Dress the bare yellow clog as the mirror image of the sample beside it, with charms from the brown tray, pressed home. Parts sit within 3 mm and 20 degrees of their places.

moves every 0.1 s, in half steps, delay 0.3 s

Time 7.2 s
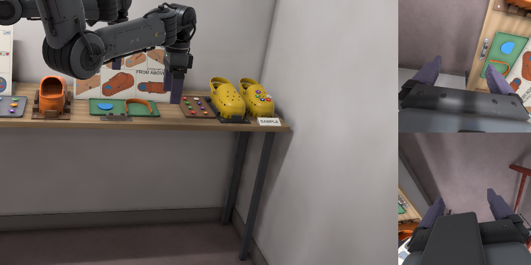C524 R495600536500600500526500403094e446556460 L442602604500600500474500597094e371555557

hold
B500500498
B500500493
B500500486
B500500478
B500500471
B500500464
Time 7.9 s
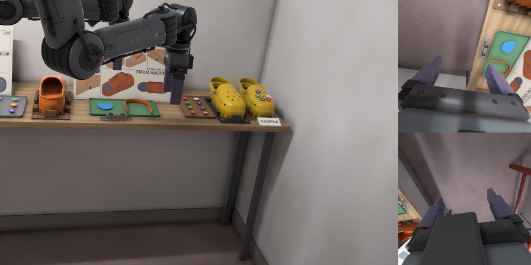C524 R496600534500600500524500403094e446556459 L445602603500600500476500597094e372555558

B500500458
B500500452
B500500446
B500500441
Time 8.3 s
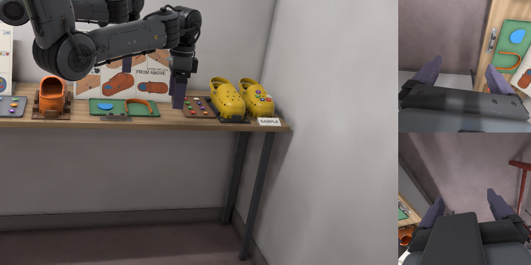C524 R499600524500600500513500401094e442556455 L456602598500600500487500599094e379555561

B500500436
B500500431
B500500428
B500500425
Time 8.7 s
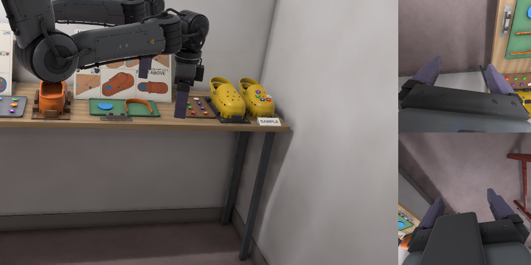C524 R503600509500600500498500400094e436556451 L472602589500600500502500600094e388555564

B500500423
B500500421
B500500419
B500500418
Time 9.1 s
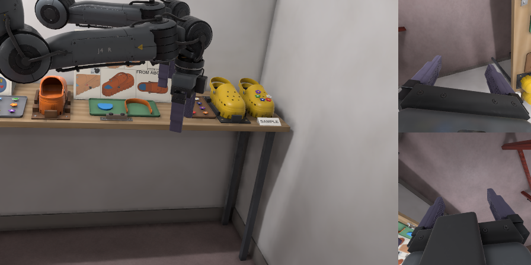C524 R504600484500600500472500404094e423556444 L494602569500600500528500596094e409555566

B500500418
B500500419
B500500421
B500500422
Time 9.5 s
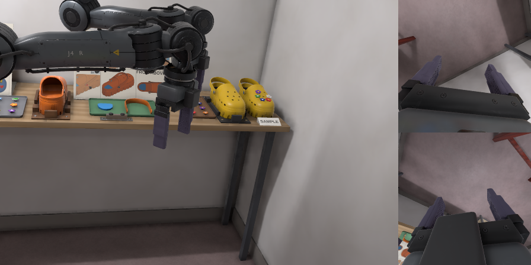C524 R498600459500600500449500414094e410556441 L510602544500600500551500586094e427555563

B500500424
B500500428
B500500432
B500500436
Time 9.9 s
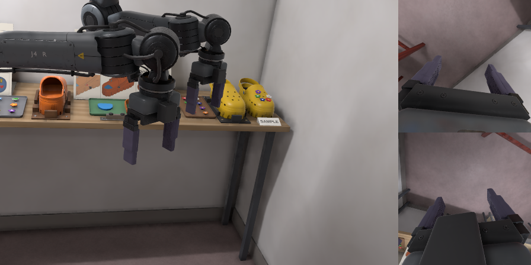C524 R487600438500600500430500429094e397556442 L519602518500600500571500571094e443555556

B500500441
B500500446
B500500451
B500500458
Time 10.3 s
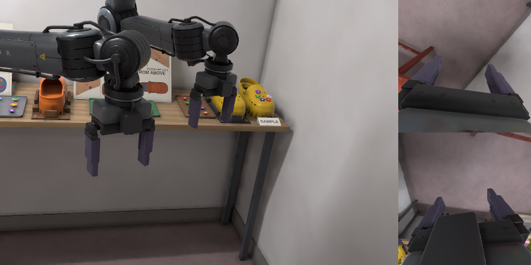C524 R474600423500600500417500445094e387556445 L522602494500600500583500555094e455555548

B500500465
B500500471
B500500477
B500500485
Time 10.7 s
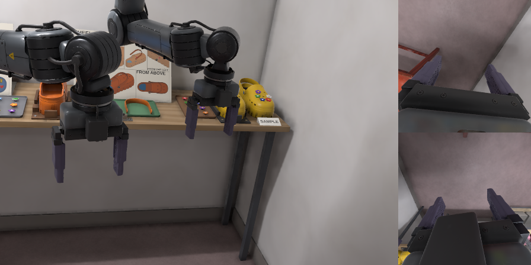C524 R464600415500600500410500456094e380556448 L521602479500600500590500544094e462555541

B500500492
B498500498
B492501500
B483502500
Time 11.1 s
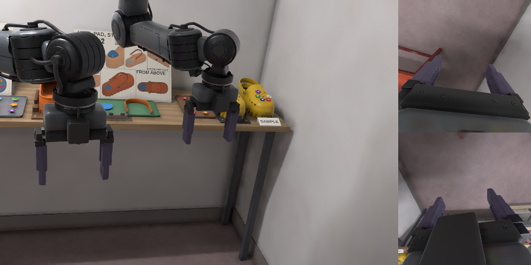C524 R460600412500600500408500461094e378556449 L520602473500600500592500539094e464555538

B474504500
B466505500
B459505500
B452506500
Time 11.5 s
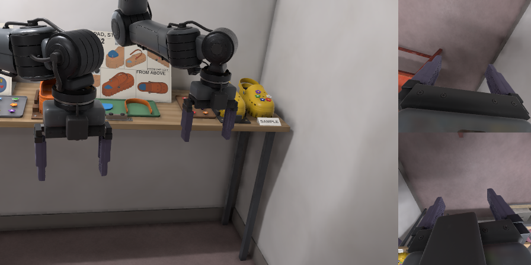C524 R458599418500600500408500461094e376556456 L518602479500600500592500539094e462555544

B446507500
B441508500
B438508499
B435509499
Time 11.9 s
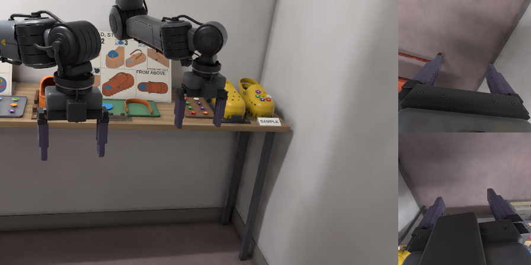C524 R453599439500600500408500461094e371556476 L512602500500600500592500539094e456555565

B433509500
B433509500
B433508500
B435508500
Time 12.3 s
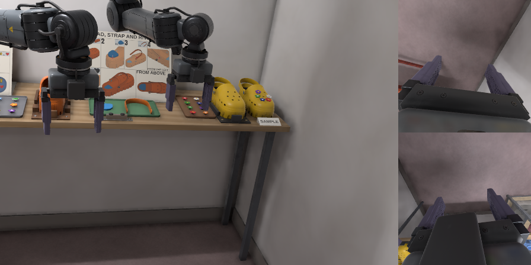C524 R445600467500600500408500461094e363556504 L505602528500600500592500539094e449555593

B439508500
B443508499
B448507499
B454506500
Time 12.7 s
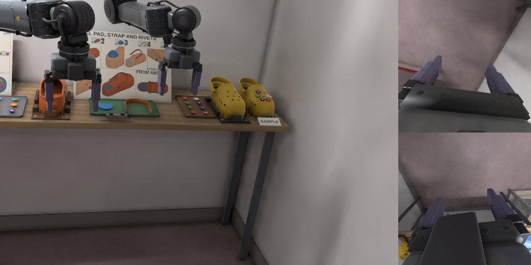C524 R437600495500600500408500461094e355556532 L497602556500600500592500539094e441555621

B461505500
B469504500
B477503500
B485502500
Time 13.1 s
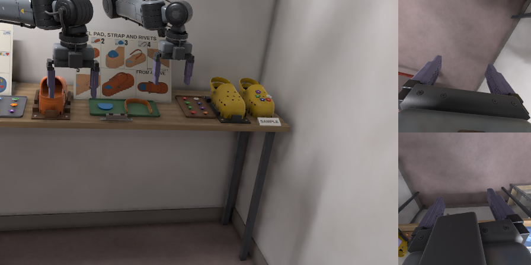C524 R431600516500600500408500461094e349556553 L491602577500600500592500539094e435555641

hold
hold
hold
hold
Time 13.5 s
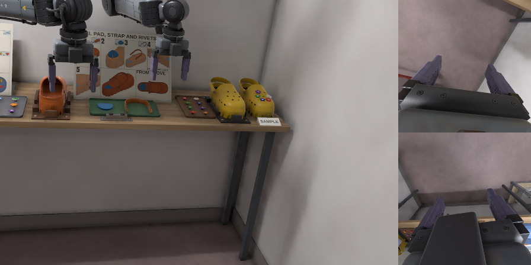C524 R429600523500600500408500461094e347556560 L489602584500600500592500539094e433555648

hold
hold
hold
hold
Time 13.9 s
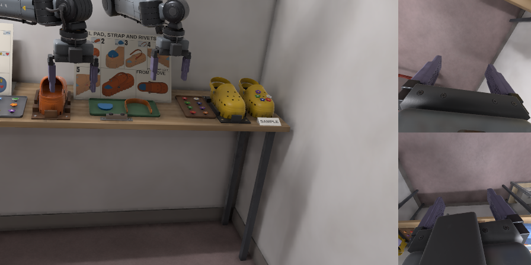C524 R429600522500600500408500461094e347556560 L489602583500600500592500539094e433555648

L503498497501502498500
L508496492499502496500
L514494485500504492500
L519492478501508490500
L526490472499510487500
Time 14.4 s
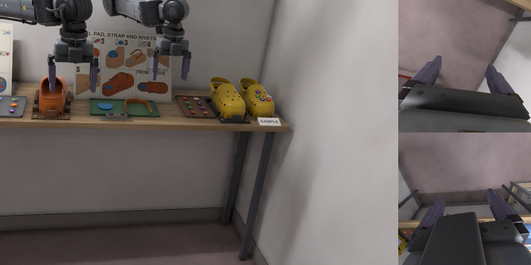C524 R429600522500600500408500461094e347556560 L490601582501600500592499538094e434555648

L531486465498512483500e530500496
L533482457500512479500e537498500
L534480451498514477500e546496498
L536476446496518476500e552494498
